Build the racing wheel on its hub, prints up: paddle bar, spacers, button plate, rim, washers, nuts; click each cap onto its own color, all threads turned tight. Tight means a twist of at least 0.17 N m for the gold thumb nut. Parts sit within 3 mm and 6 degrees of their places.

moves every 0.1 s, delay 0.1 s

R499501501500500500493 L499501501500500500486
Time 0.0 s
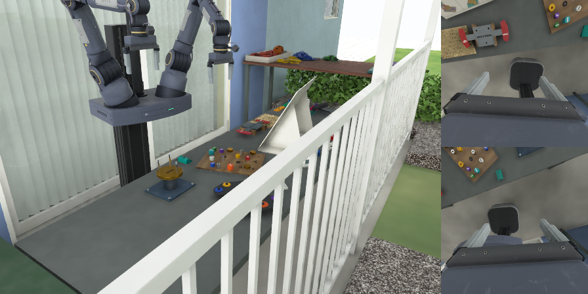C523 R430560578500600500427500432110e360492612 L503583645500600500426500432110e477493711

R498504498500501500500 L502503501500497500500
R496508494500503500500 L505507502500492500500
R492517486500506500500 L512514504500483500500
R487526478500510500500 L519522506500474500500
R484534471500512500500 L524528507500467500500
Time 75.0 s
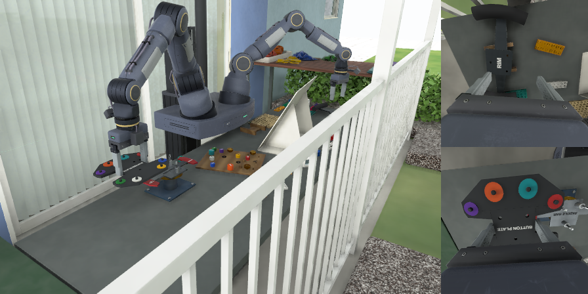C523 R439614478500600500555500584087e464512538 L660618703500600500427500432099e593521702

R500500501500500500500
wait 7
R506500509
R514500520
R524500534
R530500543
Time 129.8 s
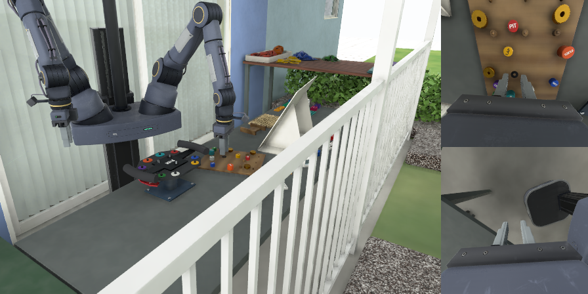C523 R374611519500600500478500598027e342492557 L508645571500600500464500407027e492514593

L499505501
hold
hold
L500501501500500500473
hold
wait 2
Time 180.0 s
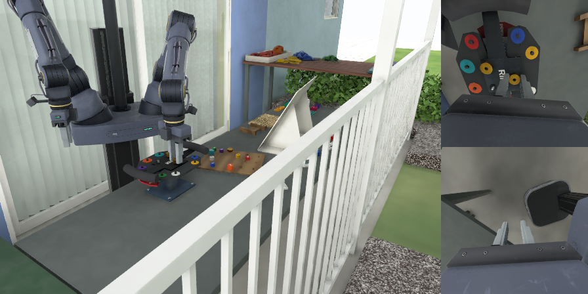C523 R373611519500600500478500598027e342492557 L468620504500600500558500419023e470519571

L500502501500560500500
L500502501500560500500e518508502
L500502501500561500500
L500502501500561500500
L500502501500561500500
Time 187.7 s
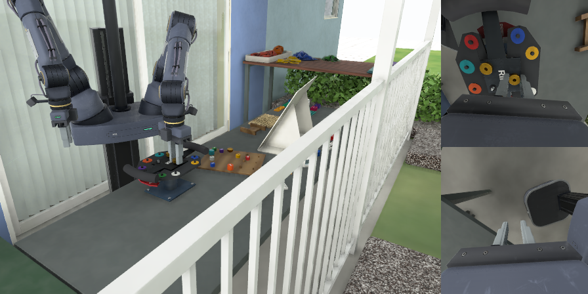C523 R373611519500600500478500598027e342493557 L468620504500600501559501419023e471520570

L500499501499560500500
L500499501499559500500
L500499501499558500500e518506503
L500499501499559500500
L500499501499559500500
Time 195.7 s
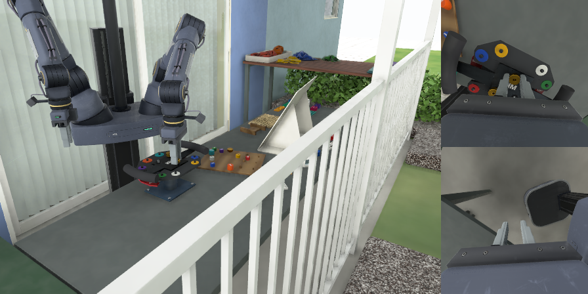C523 R373611519500600500478500598027e342493557 L468620504500600500459500409023e478523572

L499501501500560500500
L499501501500560501500
L499501501500558501500e516510502
L499501501500559501500
L499501501500559501500
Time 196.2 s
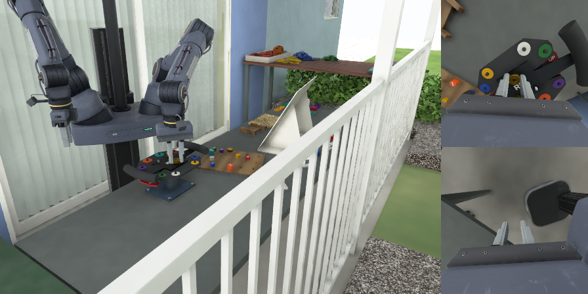C523 R373611519500600500478500598027e342492557 L468620504500600500400500500023e485528573

L499501501500560501500
L499500501500559501500
L499500501500560500500e513512502
L499500501500559500500
L499500501500560500500
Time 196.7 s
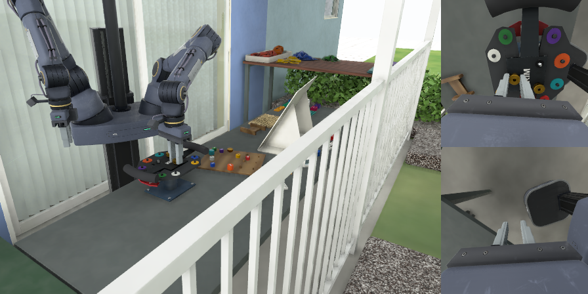C523 R373611519500600500478500598027e342492557 L468620504500600500441500581023e491533573

L500500501500560500500
L500500501500560500500
L500500501500559500500e510512501
L500500501500560500500
L500500501500556500500
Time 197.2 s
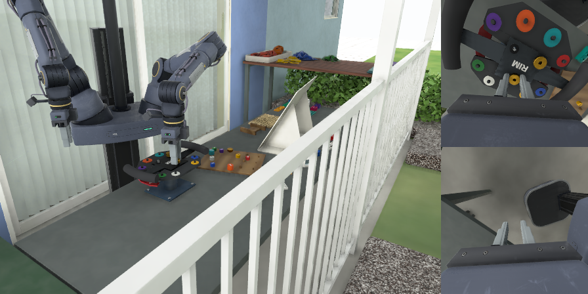C523 R373611519500600500478500598027e342492557 L468620505500600500549500587023e496539574

L500500501500545500500
L500500501500485500500
hold
hold
hold
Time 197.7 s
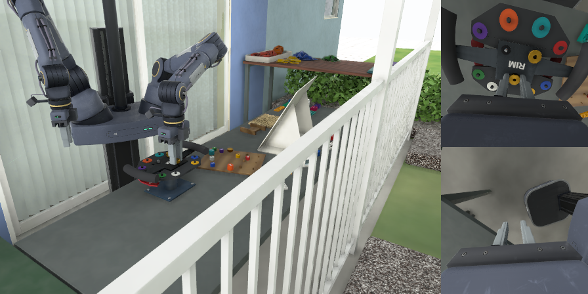C523 R373611519500600500478500598027e342492557 L468620504500600500546500589023e495538574

hold
L500500501500507500500e502503500
L500500501500514500500
L500500501500512500500
hold
hold
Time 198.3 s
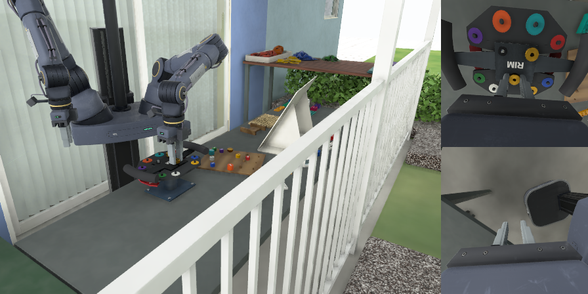C523 R373611519500600500478500598027e342492557 L468620505500600500557500582023e496539574

L500500501500506500500
L500500501500510500500
L500500501500508500500
hold
hold
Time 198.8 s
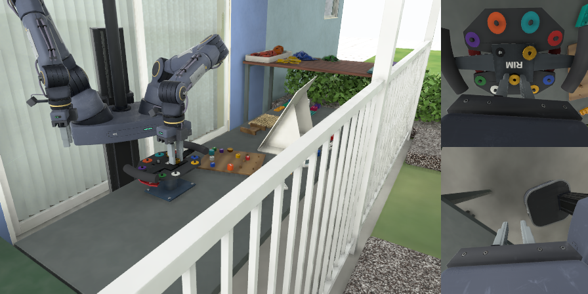C523 R373611519500600500478500598027e342492557 L468620505500600500563500577023e497540574

L500500501500501500510
hold
hold
hold
hold
hold
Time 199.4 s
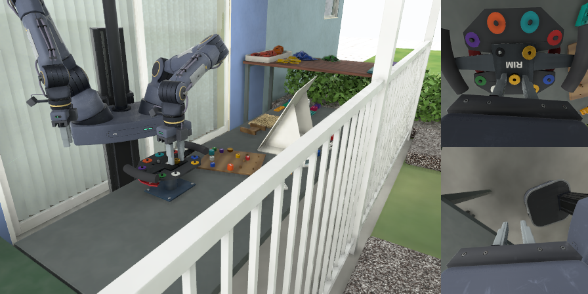C523 R373611519500600500478500598027e342492557 L468620504500600500564500577033e497540574

hold
L500496502
L500490503500499500500
L503484506500493500500
L506483512500485500500
L511488518500475500500
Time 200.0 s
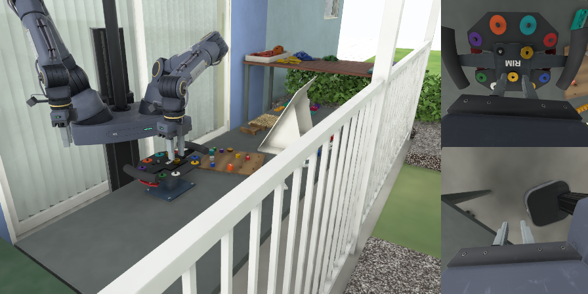C523 R373611519500600500478500598027e342492557 L469614507500600500556500583033e497535577

L513495523500469500500e509485520
L515500526500465500500e509485522
L515501527500464500500e508484523
L515500527500463500500e505482522
L515500526500463500500e504483522
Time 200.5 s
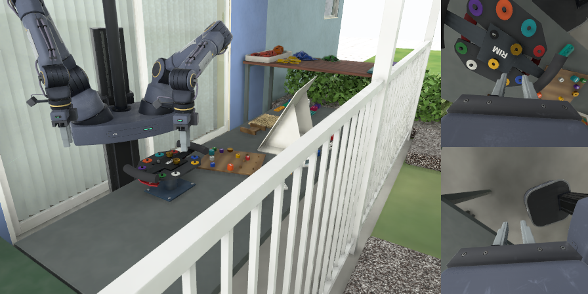C523 R373611519500600500478500598027e342492557 L477613520500600500492500600033e501527588

L515501526500463500500
L515501526501464500500
L515501527501464500500
L515501527500464500500
L515501527500463500500
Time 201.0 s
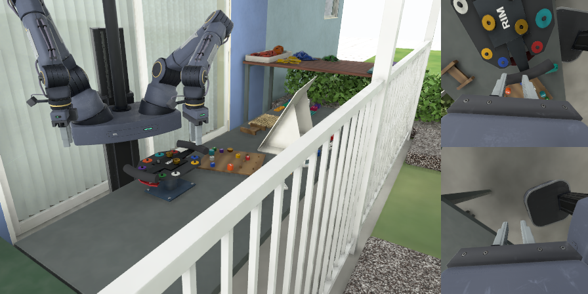C523 R373611519500600500478500598027e342492557 L484613532500600500439500579033e501518599

L515501527500463500500
L514502526500463500500
L515504527500463500500e498488519
L514507526500464500500e499491517
L515510526500463500500
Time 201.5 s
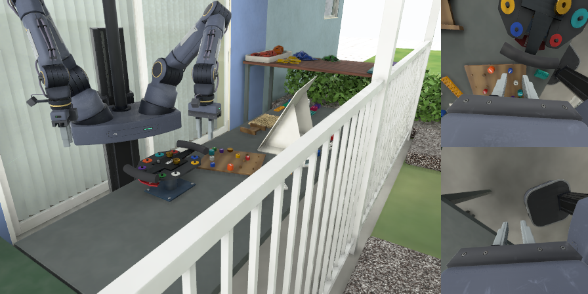C523 R374611519500600500478500598027e342492557 L492615546500600500403500525033e500512609

L514511525500464500500
L514512525500463500500
L514512525500464500500
L515512526500464500500
L515511526500463500500
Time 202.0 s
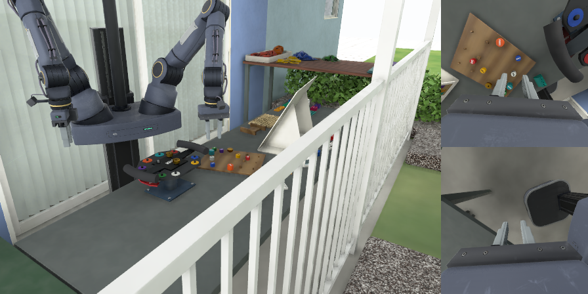C523 R374611519500600500478500598027e342492557 L499620558500600500408500462033e497508615

L514511525500463500500
L514512525500463500500
L514512526500463500500
L514511525500464500500
L514511525500464500500
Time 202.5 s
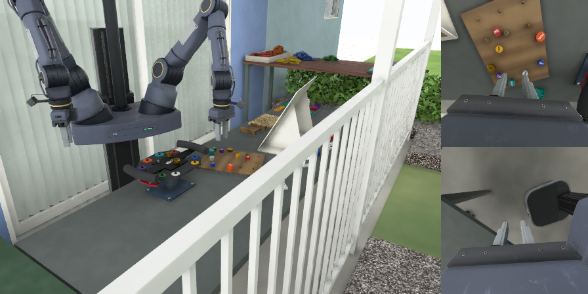C523 R374611519500600500478500598027e342492557 L506626571500600500450500413033e496506618

L514512525500464500500e501500507
L513512525500465500500
L512514523500471500500
L511515519500478500500
L507513513500487500500
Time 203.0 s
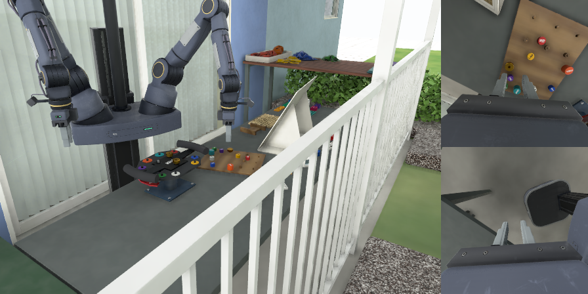C523 R374611519500600500478500598027e342492557 L514633583499600500505500400033e498507619

L503509507
L501506503
hold
hold
L499500501
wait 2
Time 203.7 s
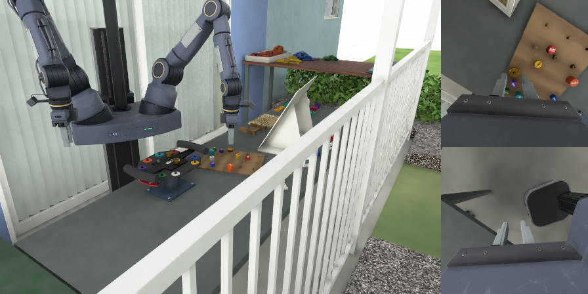C523 R374611519500600500478500598027e342492557 L514635584500600500507500400033e499508619

hold
hold
L499501500
hold
L499501500
L499501500
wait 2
L499507501
L499513501
L499520501
L499523501
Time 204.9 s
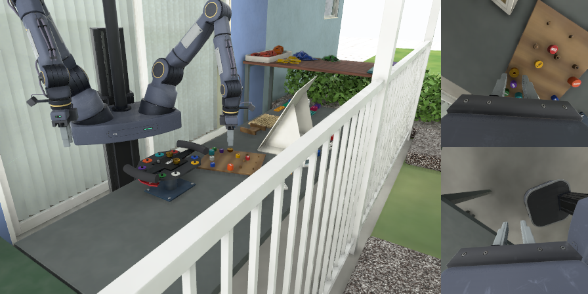C523 R374611519500600500478500598027e342492557 L514639584500600500507500400033e501511616

L499519501
L499511500
hold
hold
hold
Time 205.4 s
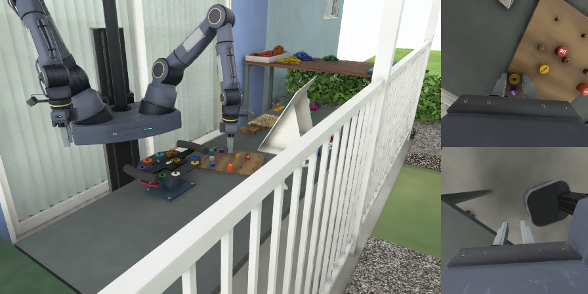C523 R374611519500600500478500598027e342492557 L514645584500600500507500400033e503514612

L500501501500500500467
hold
hold
hold
hold
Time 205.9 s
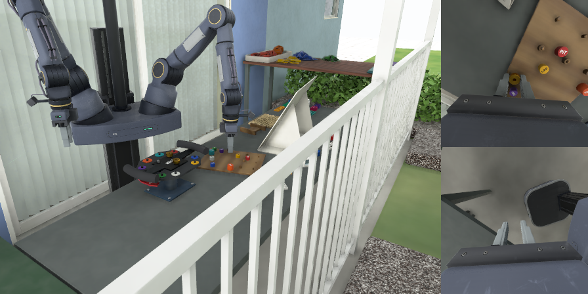C523 R374611519500600500478500598027e342492557 L514645584500600500507500400023e503514612

hold
L499497500
L499492500
L498482499
L497471498500499500500
L491466491501496500500
L483468481501493500500
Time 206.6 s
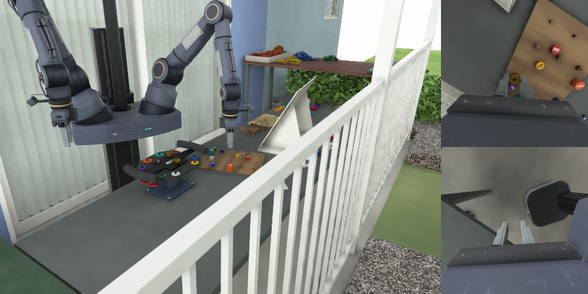C523 R374611519500600500478500598027e342492557 L513636583500600500508500400023e497507617

L475473471500489500500e481486498
L470477464500487500500e483490492
L467480461500486500500
L466481459500485500500
L466480459500485500500
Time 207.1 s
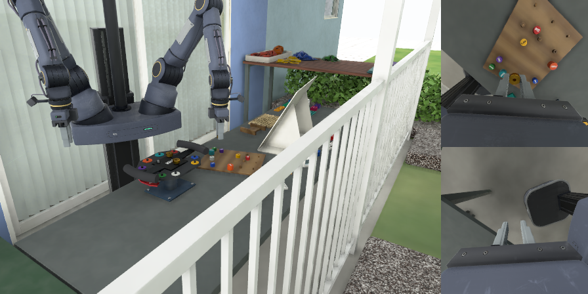C523 R374611519500600500478500598027e342492557 L500622566500600501529501404023e488502612

L466481459500485500500
L466482459499485500500
L465484458499485500500
L465488458499485500500
L464493456500484500500e485506471
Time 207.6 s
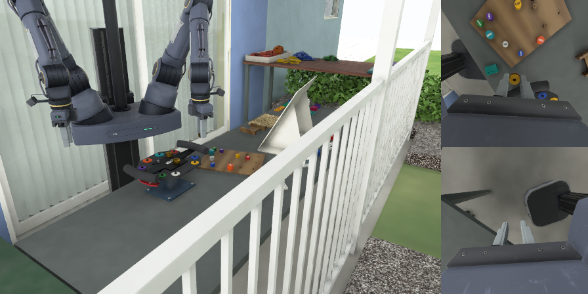C523 R373611519500600500478500598027e342492557 L482613545500600500553500415023e479501600

L464497457500484500500
L464498457500484500500
L464499456499484500500
L465499457499484500500
L467501460499485500500
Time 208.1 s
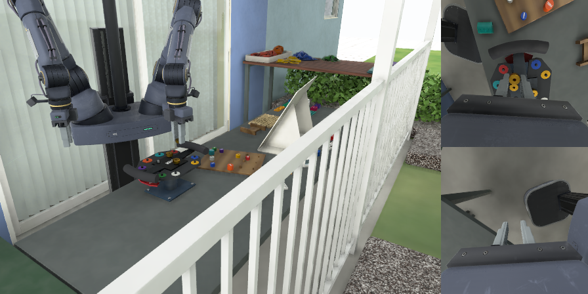C523 R373611519500600500478500598027e342492557 L465611522500600501575500433023e469507583

L471504465500487500500
L480507476500491500500
L489507488
L496505497499498500500
L500503500
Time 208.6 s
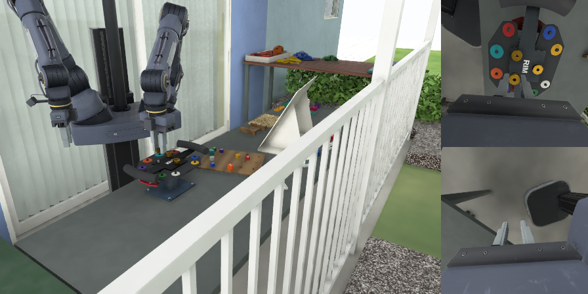C523 R373611519500600500478500598027e342492557 L454613508500600501585500447023e461513573

hold
hold
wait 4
L501500502
hold
hold
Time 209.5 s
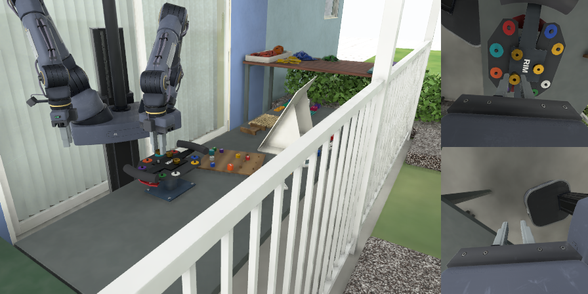C523 R373611519500600500478500598027e342492557 L454613508500600500585500447023e462513573

L500501502
hold
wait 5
L499503499
L498505497
L497508496
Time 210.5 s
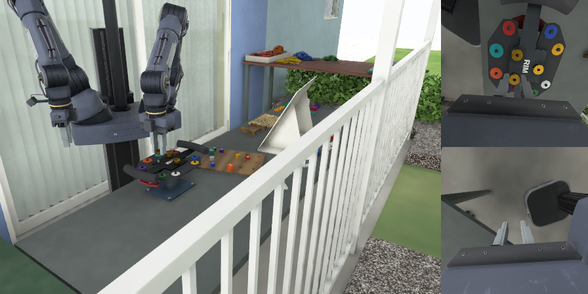C523 R373611519500600500478500598027e342492557 L453614508500600501585500447023e461514573

L497509497
L498510498499500501500
L499509500
L500507501
L500504501
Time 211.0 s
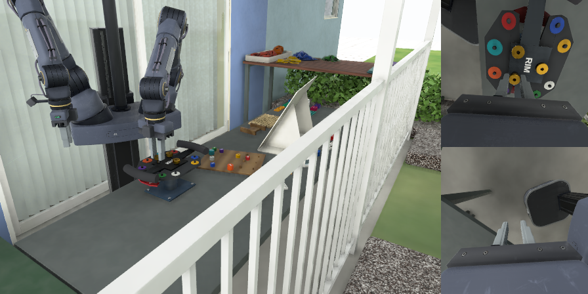C523 R373611519500600500478500598027e342492557 L452619506499600500585501447023e461516570

hold
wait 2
L500502501
L500503501
L501503501
hold
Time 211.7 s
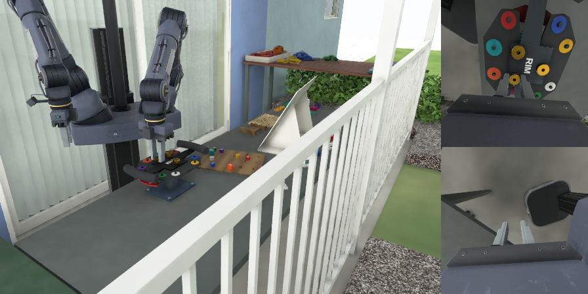C523 R373611519500600500478500598027e342492557 L453620506500600500585500447023e461516570

L500501501
hold
L500501501500504500500
L500501501500523500500e511503500
L500501501500545500500
L500501501500557500500
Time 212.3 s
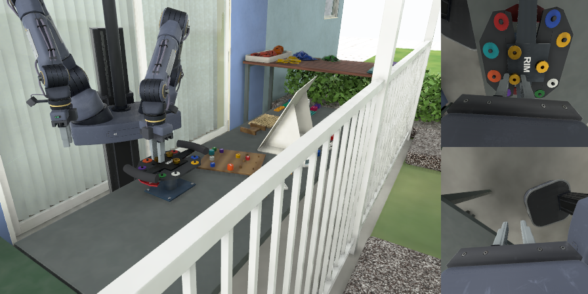C523 R373611519500600500478500598027e342492557 L452620506500600500565500424023e465517570

L500501501500559500500
L500501501500558500500
L500501501500560500500e519509501
L500501501500559500500
L500501501500559500500
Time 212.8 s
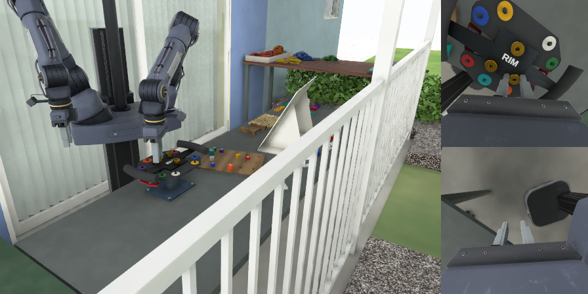C523 R373611519500600500478500598027e342492557 L452620506500600500466500406023e473521570

L500501501500559500500
L500501501500560500500e517511500
L500501501500559500500
L500501500500560500500
L500500500500560500500
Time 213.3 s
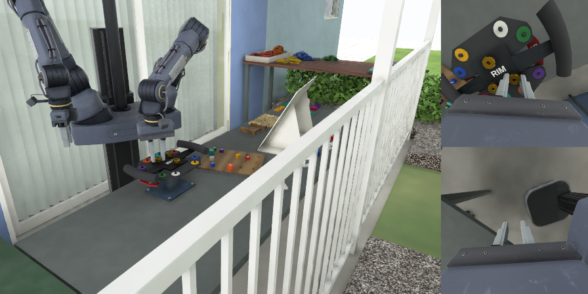C523 R373611519500600500478500598027e342492557 L453620507500600500402500481023e481527570

L500500500500559500500
L500500500500560500500e513512500
L500500500500559500500
L500500500500559500500
L500500500500559500500
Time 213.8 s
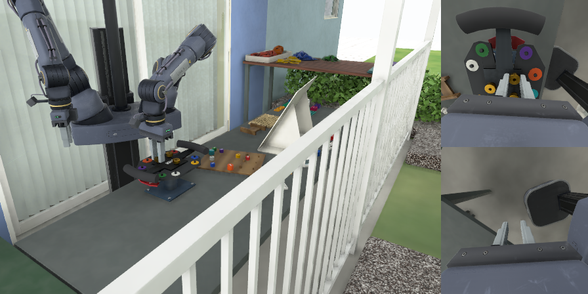C523 R373611519500600500478500598027e342492557 L453620506501600500435500576023e487532570

L500500500500559500500e510512500
L500500501500560500500
L500500501500559500500
L499500501500560500500
L499500501500560500500e508513499
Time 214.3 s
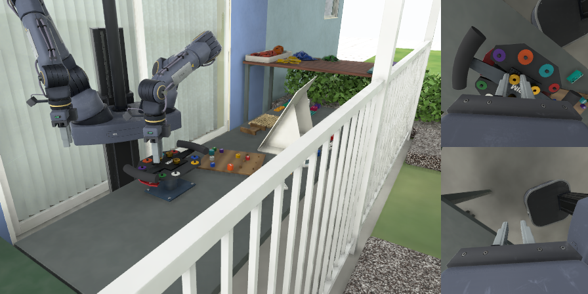C523 R373611519500600500478500598027e342492557 L453620506500600500542500591023e491538570

L499500501500558500500
L500500501500560500500
L500500501500559500500
L500500501500560500500e505511499
L500500501500556500500
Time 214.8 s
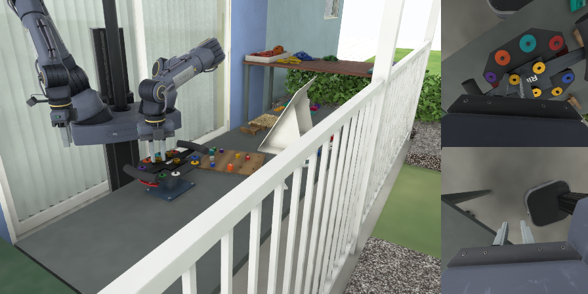C523 R373611519500600500478500598027e342492557 L453620506500600500598500520023e495543570

L500500501500544500500
L500500501500528500500
L500500501500520500500
L500500501500518500500e502504500
L500500501500517500500e503507499
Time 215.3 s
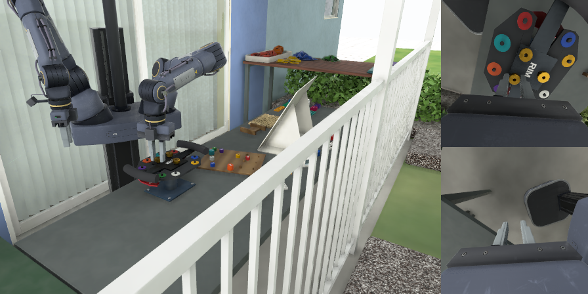C523 R373611519500600500478500598027e342492557 L453620506500600500593500463023e496546570

L499500501500516500500e508527497
L500500501500511500500e511545496
hold
hold
hold
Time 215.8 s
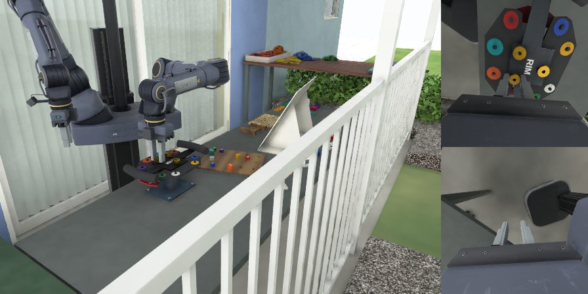C523 R373611519500600500478500598027e342492557 L453620506500600500587500451023e499559569

hold
L500500501500500500510
L500500501500496500508
L500501501500477500500e500500500
L500501501500455500500
L500501502500443500500e499496500
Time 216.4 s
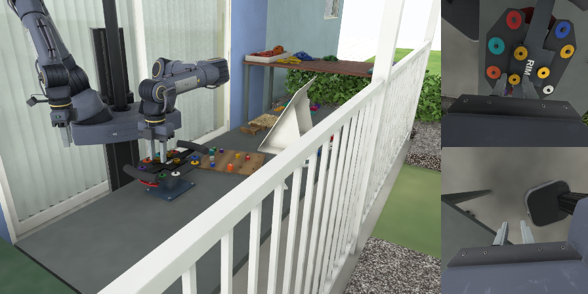C523 R373611519500600500478500598027e342492557 L453620506500600500595500470033e499558569

L500500501500440500500
L500501501500441500500e499496500
L500500501500441500500
L500501502500440500500e498495499
L500500501500441500500
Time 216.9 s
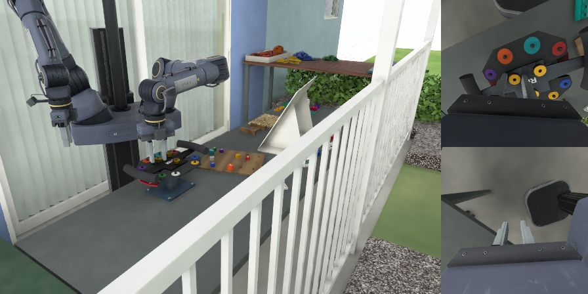C523 R373611519500600500478500598027e342492557 L453620506500600500567500574031e499556570

L500501501500440500500
L500500501500441500500e497493499
L500501501500440500500
L500500501500441500500
L500500501500440500500e497491500
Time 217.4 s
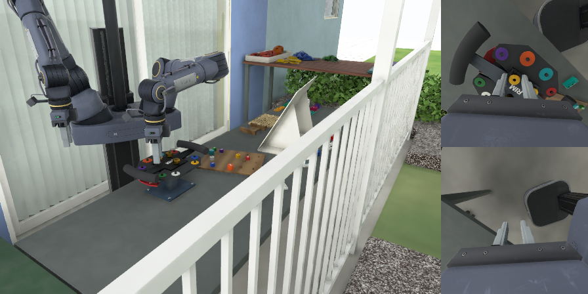C523 R373611519500600500478500598027e342492557 L453620506500600500469500595031e498551570

L500500501500440500500
L500501501500440500500e497493500
L500500501500441500500
L500500501500441500500e497492501
L500500501500440500500
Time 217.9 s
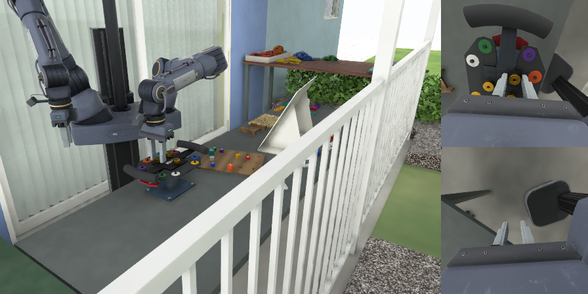C523 R373611519500600500478500598027e342492557 L453620506500600500405500531031e496547570

L500501501500441500500e497491501
L500501501500440500500
L500501501500441500500e496490501
L500501502500441500500
L500500501500440500500e496490502
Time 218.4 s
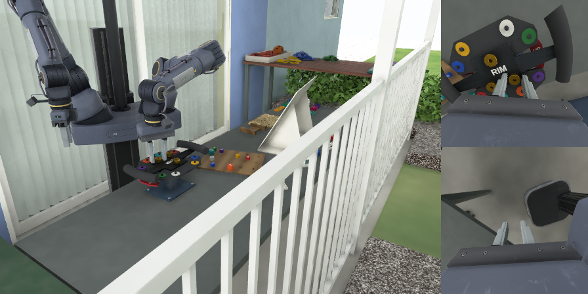C523 R373611519500600500478500598027e342492557 L453620506500600501432501426031e494542570

L499500501499440500500
L499500501499442500500
L500500501500440500500e493488501
L500501501500440501500
L501501501500443500469e494491501
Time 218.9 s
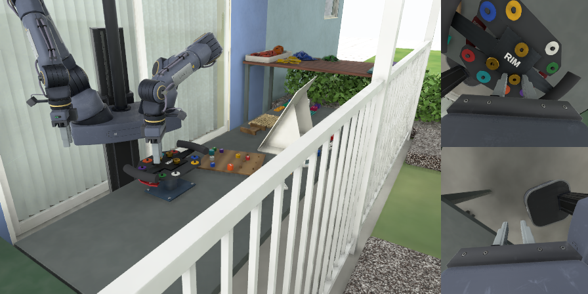C523 R373611519500600500478500598027e342492557 L452620506500600500521500402031e490537570

L500500501500456500500
L500500501500468500500
L500501501500475500500
L500501502500477500500e489487500
L499501502500478500500e471471500
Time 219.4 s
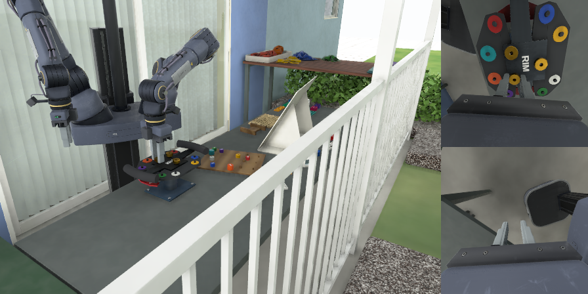C523 R373611519500600500478500598027e342492557 L453620506500600500577501436023e487532570

L500501501500485500500e469471501
hold
hold
hold
L500501501500523500500e497497500
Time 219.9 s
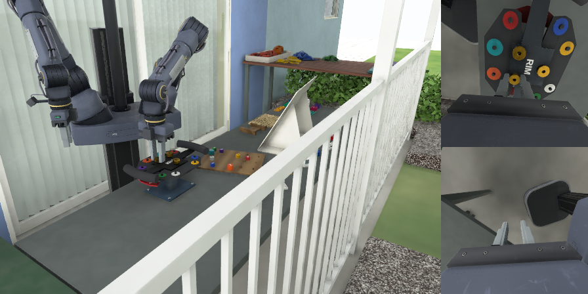C523 R373611519500600500478500598027e342492557 L453620506500600500587500450023e479525570

L500501501500546500500
L500501501500559500500
L500501501500560500500
L500501501500559500500e514511501
L500500501500559500500
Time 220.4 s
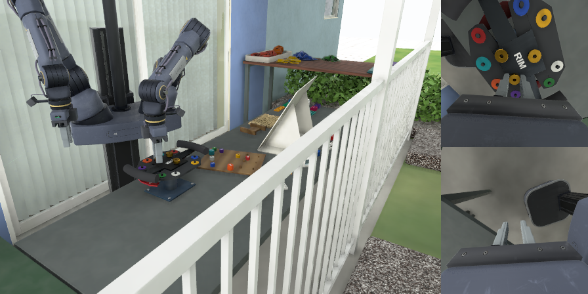C523 R373611519500600500478500598027e342492557 L453620506500600500522500402023e482528570

L500500501500559500500
L500500501500559500500e512511501
L500500501500559500500
L500500501500560500500
L500500501500560500500e510512500
